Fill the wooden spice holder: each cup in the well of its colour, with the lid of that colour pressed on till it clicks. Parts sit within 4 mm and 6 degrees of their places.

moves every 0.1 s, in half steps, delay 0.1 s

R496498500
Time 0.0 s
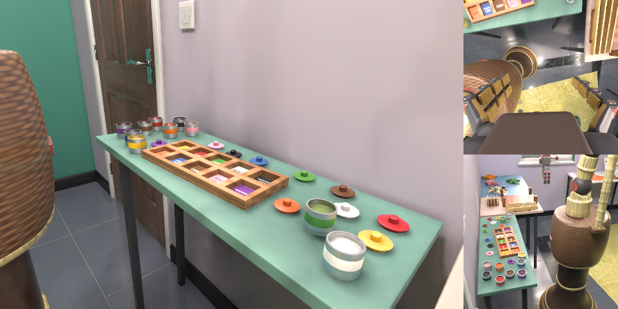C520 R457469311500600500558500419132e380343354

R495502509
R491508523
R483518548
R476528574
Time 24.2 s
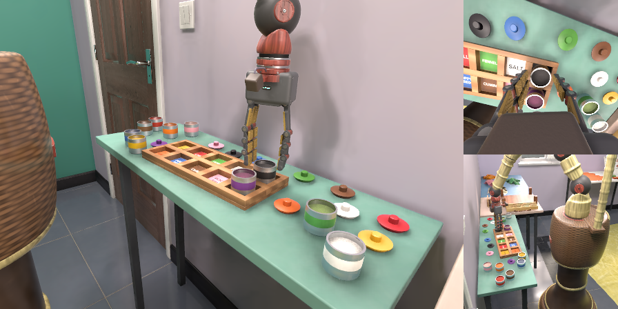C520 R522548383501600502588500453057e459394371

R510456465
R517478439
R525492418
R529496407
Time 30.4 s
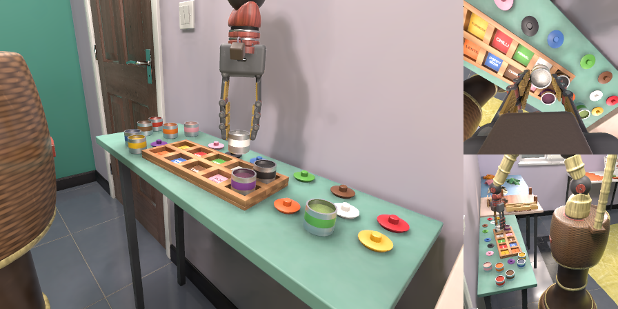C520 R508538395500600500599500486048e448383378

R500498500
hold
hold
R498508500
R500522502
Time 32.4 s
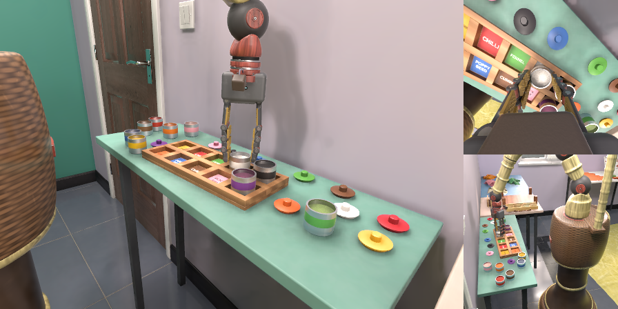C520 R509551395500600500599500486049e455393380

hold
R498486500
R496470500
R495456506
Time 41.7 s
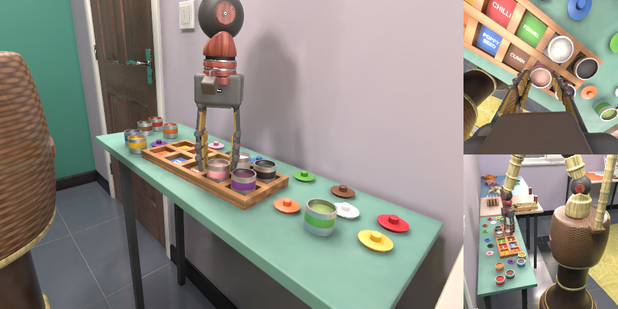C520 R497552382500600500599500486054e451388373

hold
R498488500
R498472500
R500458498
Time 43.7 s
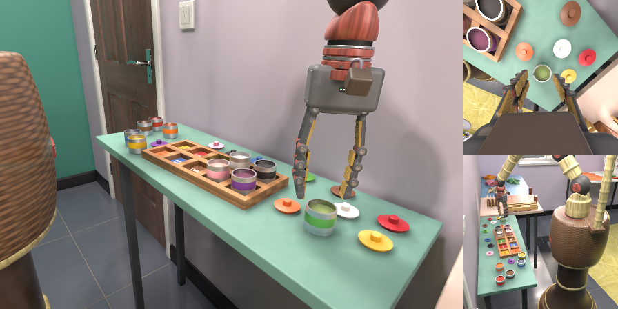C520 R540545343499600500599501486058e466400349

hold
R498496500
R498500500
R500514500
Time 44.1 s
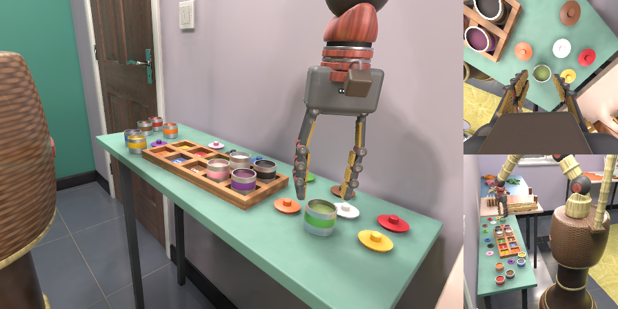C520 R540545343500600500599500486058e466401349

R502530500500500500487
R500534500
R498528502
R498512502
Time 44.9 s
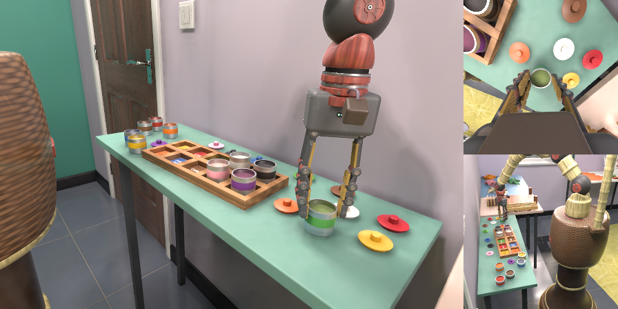C520 R541553343500600500599500486049e469406349

hold
R496480502500500500496
R493462507
R483438522
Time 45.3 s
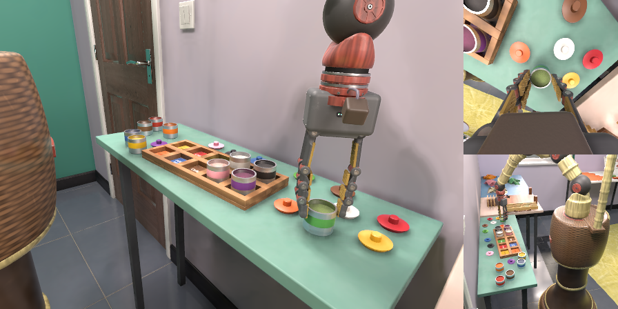C520 R540552343500600500599500486048e469406349

R467426541
R453432561
R443448576
R438468586
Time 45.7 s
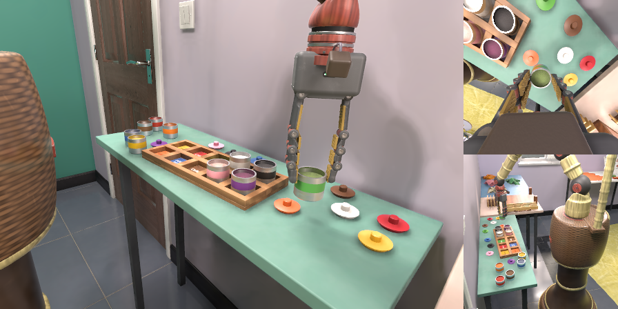C520 R535539351501600500599499486048e461393354

R436478589
R434488589
R436492589
R434496589
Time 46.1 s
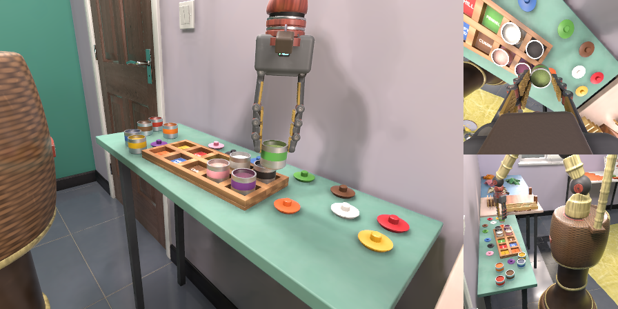C520 R522534370500600499599499486048e453385364

R433496591
R431498591
R434498589
R438502586
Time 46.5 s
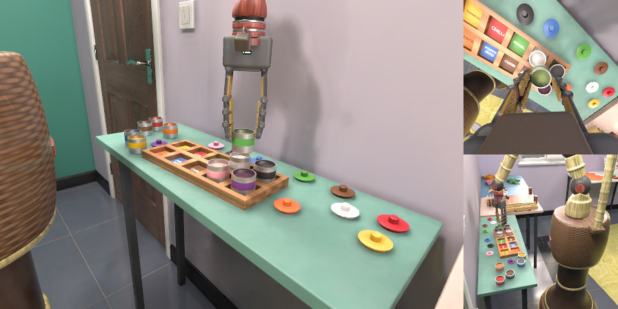C520 R508534389500600499599500486048e446381375

R443506578
R458512556
R474514533
R490510513
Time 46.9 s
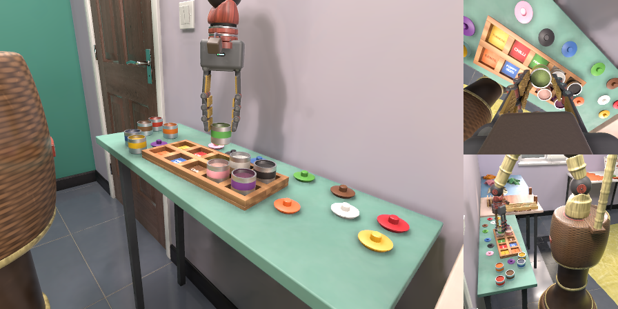C520 R497536406500600499599500486048e441380384

hold
R500496498
hold
R498498500
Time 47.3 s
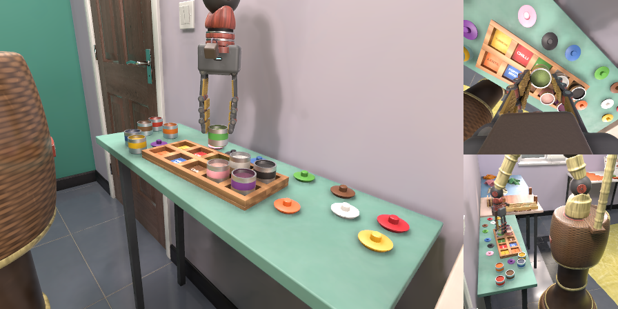C520 R496538408500600500599500486048e442381385

R500510500
R500522500
R500536500
R500542500
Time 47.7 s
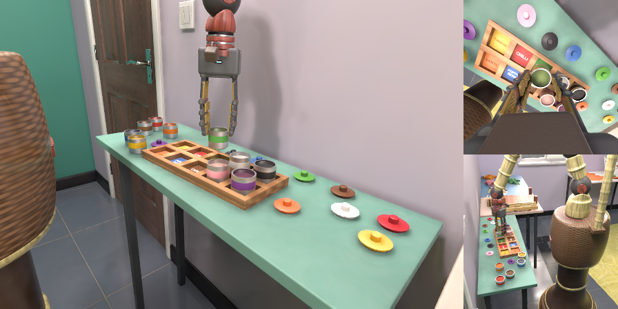C520 R496540408500600500599500486048e443383386

R500538498
R498528498
R496520498
R498512500
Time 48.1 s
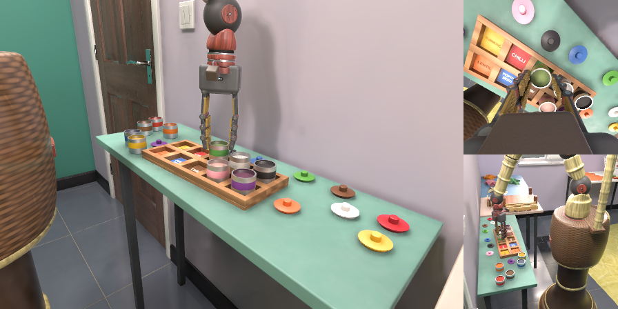C520 R496549408499600500599501486048e447389387

R500504500
hold
hold
R498498500500500500510
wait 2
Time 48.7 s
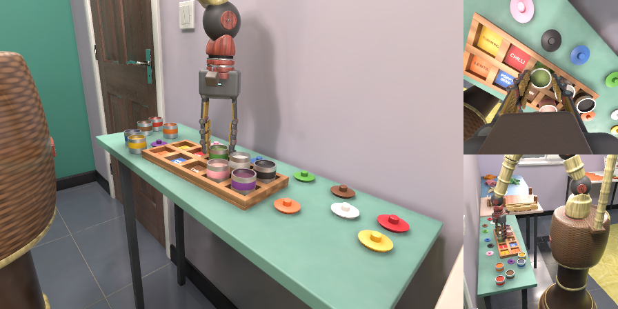C520 R496551408500600500599500486048e448390388

hold
hold
hold
hold
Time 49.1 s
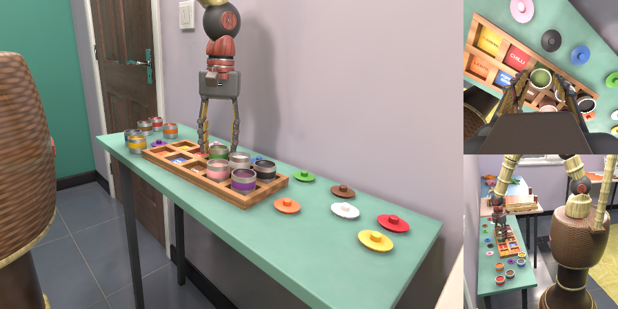C520 R496551408500600500599500486058e448390388

hold
R498488498
R498474498
R496458502
R491446507
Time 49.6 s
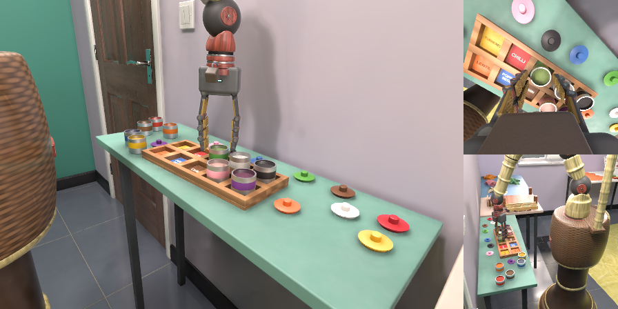C520 R496548408500600500599500486058e447389387

R475452521
R455468543
R435486561
R426494572
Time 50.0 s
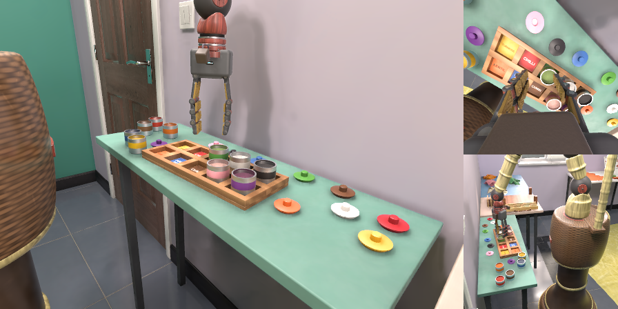C520 R489540414500600500599500486058e441382389

R421498576
R421498576
R421498574
R421496574
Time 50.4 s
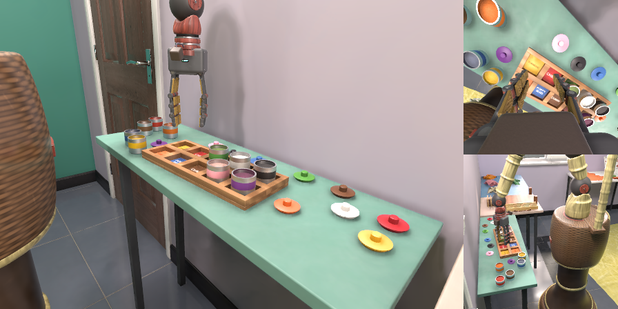C520 R473540431500600499599500486058e432380398

R421496574
R422498572
R422500572
R423498574
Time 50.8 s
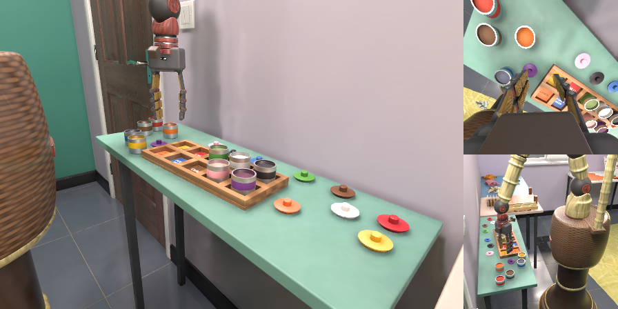C520 R456540447501600499599499486058e422379408

R423498574
R423500574
R426504572
R428508568
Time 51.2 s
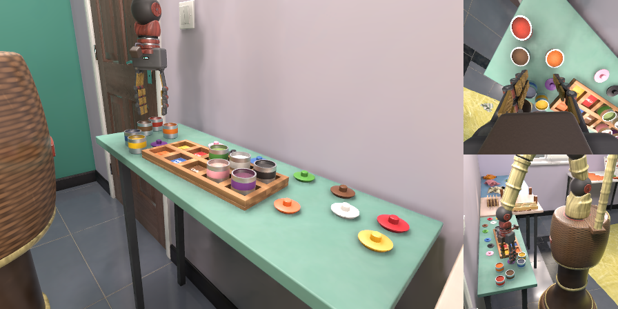C520 R440540464501600499599499486058e413381417

R444516554
R464520532
R484516514
R496506504
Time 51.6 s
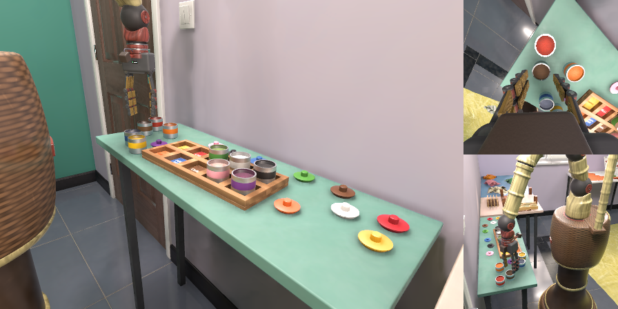C520 R429545474500600499599500486058e406384425

hold
hold
hold
hold
hold
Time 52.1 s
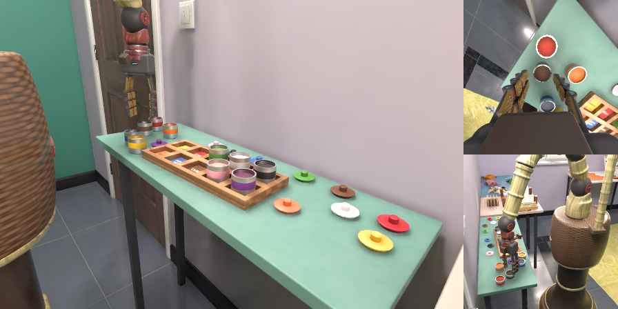C520 R429545474500600500599500486058e406385426

R500496496
hold
R500496496
hold
hold
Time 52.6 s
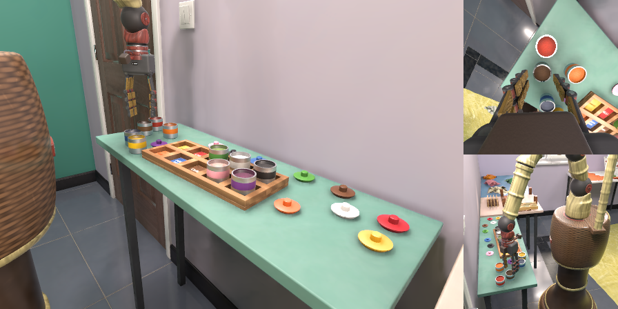C520 R429545474500600500599500486058e406385426

R502516496
R506532497500500500487
R504536496
R502526500
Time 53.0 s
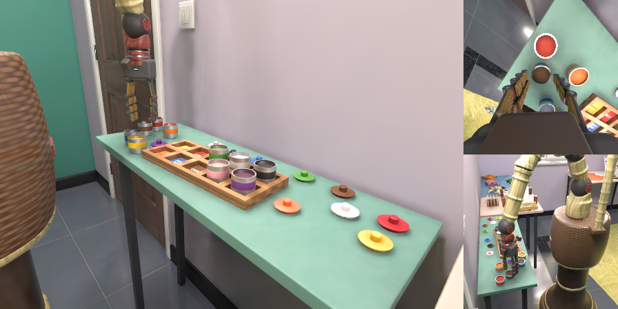C520 R430550474500600500599500486058e408388428

R498514496
hold
hold
hold
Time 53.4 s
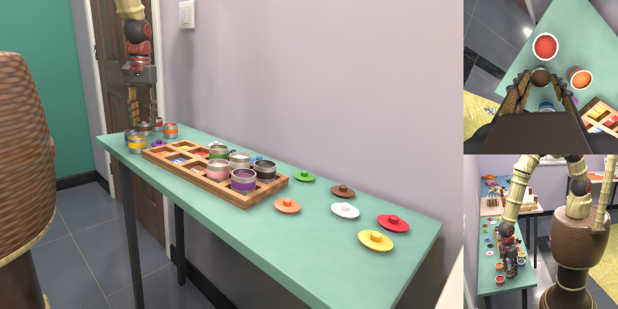C520 R430553474500600500599500486049e409391429

R500496498500500500495
hold
hold
R500480496
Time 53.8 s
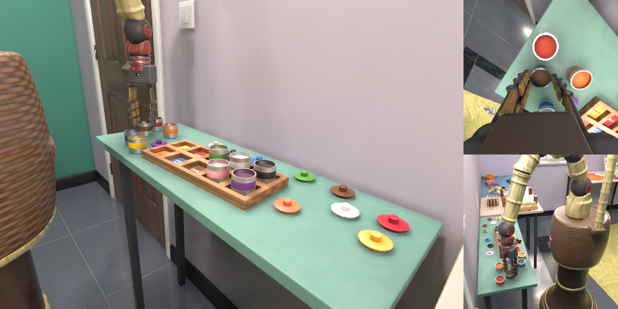C520 R430553474500600499599500486049e409391429

R503460490
R515436474
R530426451
R546432429
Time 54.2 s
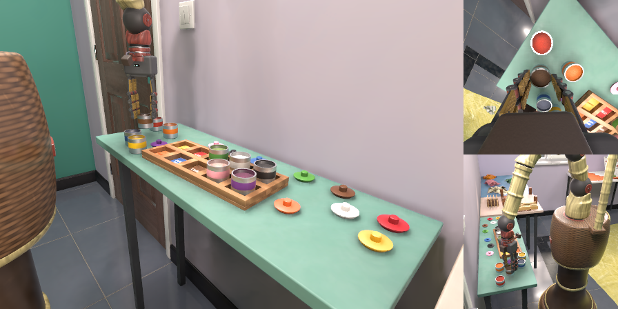C520 R432544471500600500599500486048e408385425

R556450414
R561470406
R563482404
R563490402
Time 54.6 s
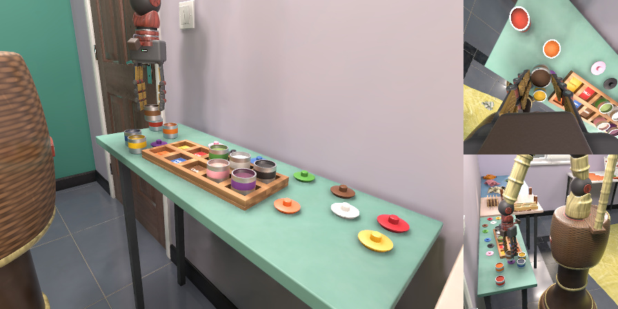C520 R444535453499600500599501486048e412376411

R563494402
R563496400
R565496401
R565498401
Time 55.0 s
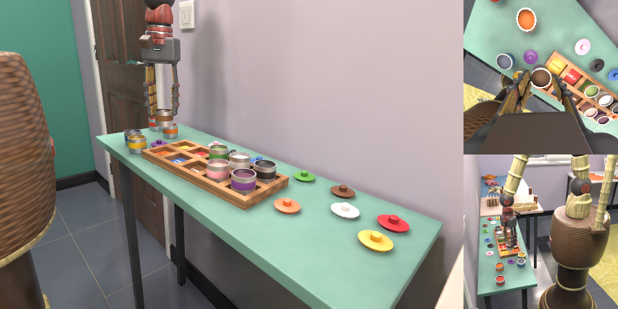C520 R458534432499600500599501486048e420373399

R565498403
R565498403
R563498402
R563502404
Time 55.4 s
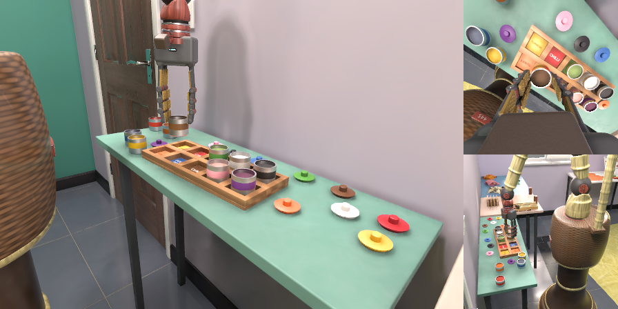C520 R472534412499600500599501486048e427373388

R558506412
R544512434
R525516460498500498500
R512510483
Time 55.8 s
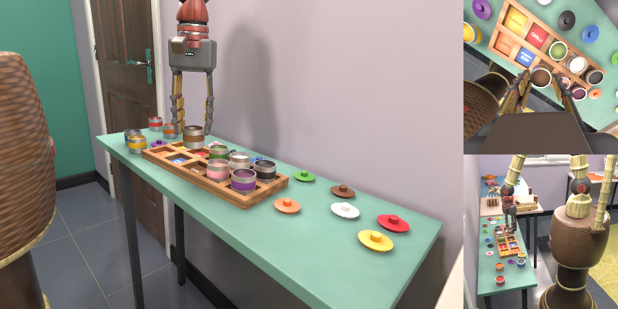C520 R482537395499600500599501486048e435375379

R502502496
hold
hold
hold
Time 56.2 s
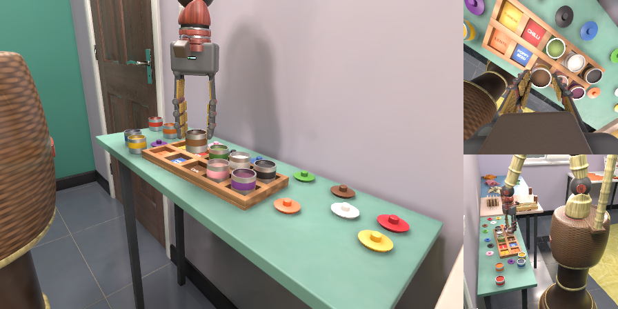C520 R483538394500600500599500486048e436376378

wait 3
R496498500
hold
R498496500
hold
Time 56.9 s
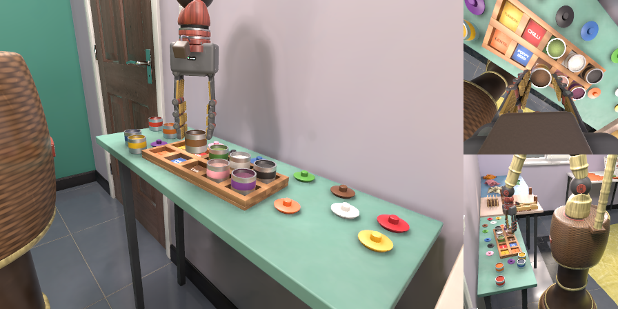C520 R483538394500600500599500486048e436376378

R498502500
R498516500
R500530500
R500542500
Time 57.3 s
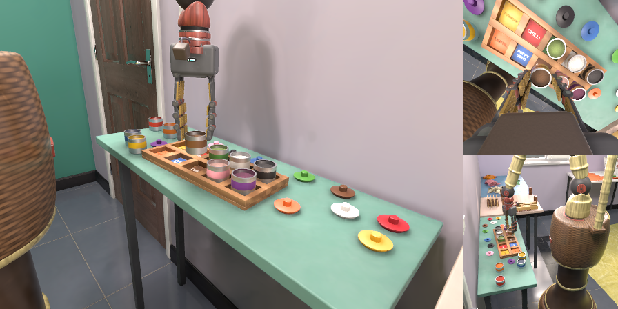C520 R483539395500600500599500486048e437377379

R500542500
R498534500
R498522498
R498514498
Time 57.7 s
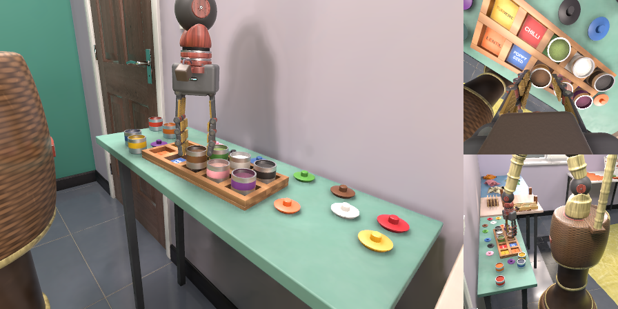C520 R484549395500600499599500486048e443384381

R498508500
R498502500
hold
hold
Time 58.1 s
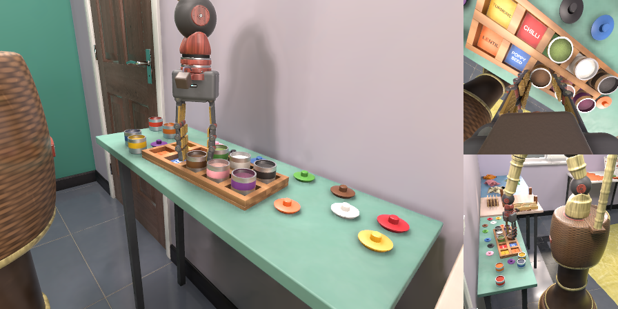C520 R484551395500600500599500486048e444386381

R498498500500500500510
R498498500500500500509
hold
hold
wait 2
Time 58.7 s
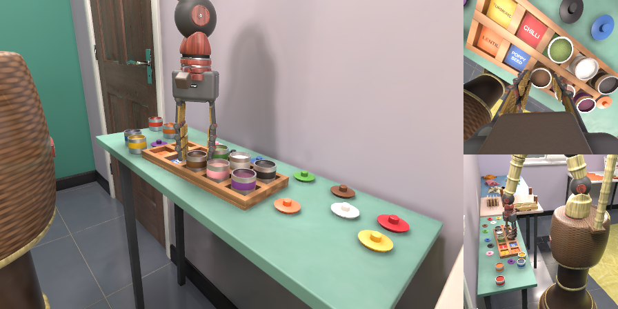C520 R484551395500600500599500486051e444386381

hold
hold
R498488498
R498474498
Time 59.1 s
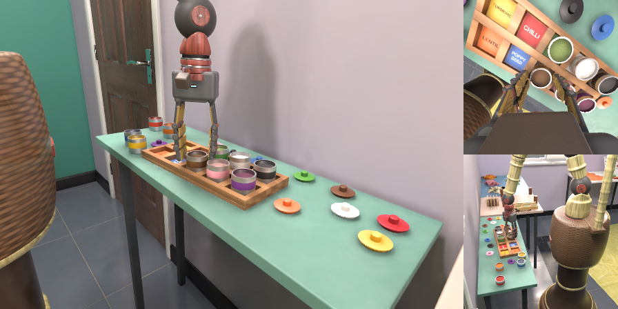C520 R484551395500600500599500486058e444386381

R498460504
R493450509
R485458528
R470478553
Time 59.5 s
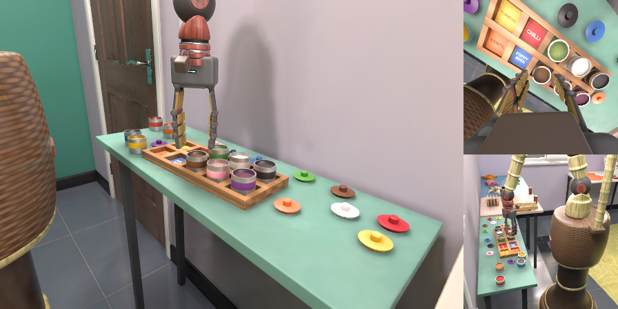C520 R483543396500600500599500486058e440380380

R459494578
R452498591
R449498595
R447496595
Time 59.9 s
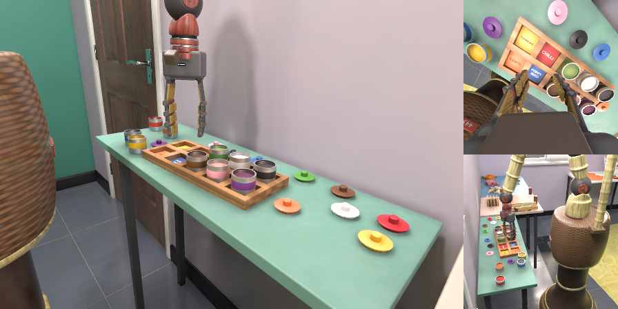C520 R474542413500600499599500486058e434379389

R447496595
R449498595
R449498595
R449498595
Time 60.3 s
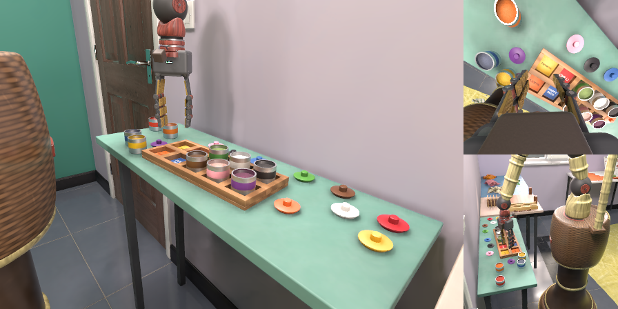C520 R463542434500600499599499486057e427379401

R449498597
R449498595
R449496595
R449496595
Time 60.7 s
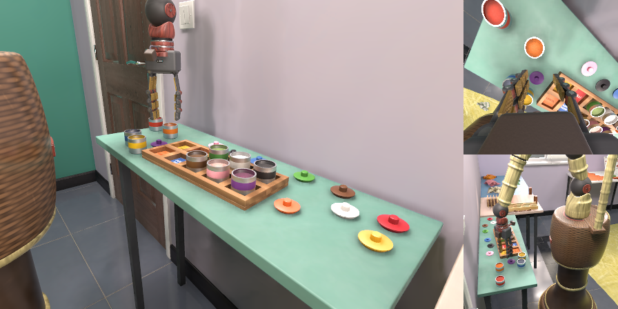C520 R453542455500600499599499486058e420381412

R451498595
R451498595
R451500593
R452504589
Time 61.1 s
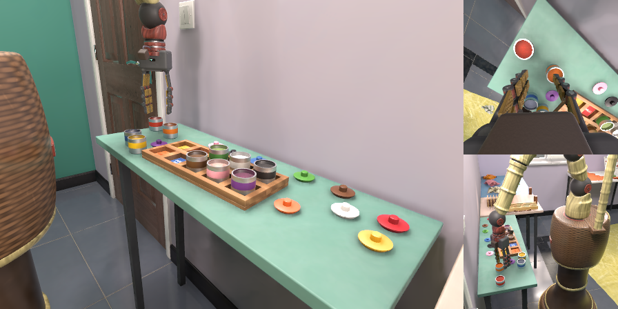C520 R442542476500600499599500486058e413385423

R462510572
R475514545
R488512521
hold
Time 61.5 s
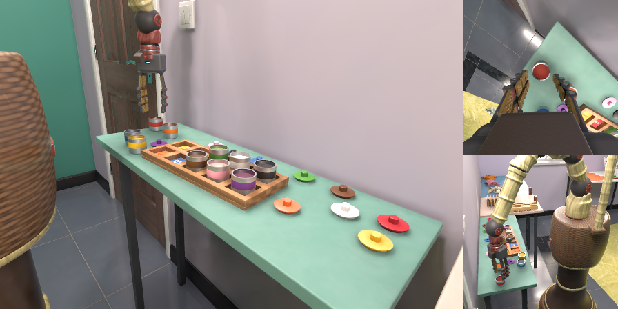C520 R435545490500600499599500486058e408391432

hold
hold
hold
hold
R502514498
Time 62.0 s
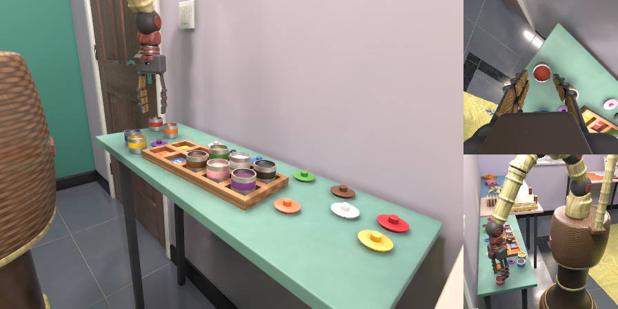C520 R435545490500600500599500486058e408391433

R504532498500500500488
R504538496
R502526498
R500512498
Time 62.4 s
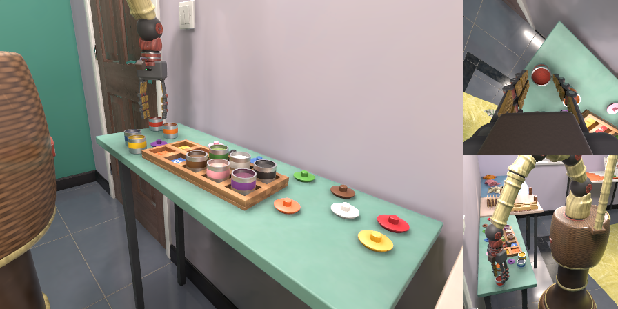C520 R435551490500600499599500486057e410396435

R498500498
R498498496
hold
R500498496500500500496
